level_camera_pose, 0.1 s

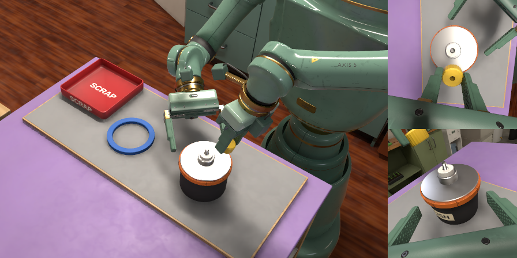R 59 764 676, 18 38 -91, -98 -1 -20, 110. L 110 670 598, -26 96 7, 72 15 67, 32. Base. Camera 847, 4 73 68, 100 -6 0
R515691419518538409402499480110 L527667400474596507572515567032 B500500500

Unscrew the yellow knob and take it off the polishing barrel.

R515685420519551416403499477110 L533667397460591511570522568022
